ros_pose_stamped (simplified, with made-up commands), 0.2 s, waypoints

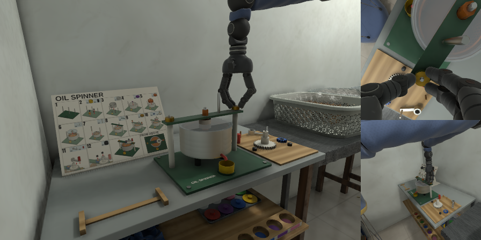R 712 -225 207, 0 0 -100, 99 12 0, 16, tips 0 -20 176, 15 17 178, -15 18 177. Base. Camera 348 505 353, 65 -72 -25, -75 -66 -4
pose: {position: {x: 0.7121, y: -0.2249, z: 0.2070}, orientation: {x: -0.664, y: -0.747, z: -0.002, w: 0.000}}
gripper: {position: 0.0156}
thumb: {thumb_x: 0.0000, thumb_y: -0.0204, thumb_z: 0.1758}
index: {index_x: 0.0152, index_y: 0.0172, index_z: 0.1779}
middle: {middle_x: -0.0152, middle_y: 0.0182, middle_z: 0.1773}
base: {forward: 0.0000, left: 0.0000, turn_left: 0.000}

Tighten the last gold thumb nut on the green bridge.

pose: {position: {x: 0.7119, y: -0.2243, z: 0.2071}, orientation: {x: -0.710, y: -0.704, z: -0.002, w: 0.001}}
gripper: {position: 0.0174}
thumb: {thumb_x: 0.0000, thumb_y: -0.0219, thumb_z: 0.1759}
index: {index_x: 0.0152, index_y: 0.0187, index_z: 0.1779}
middle: {middle_x: -0.0152, middle_y: 0.0196, middle_z: 0.1774}
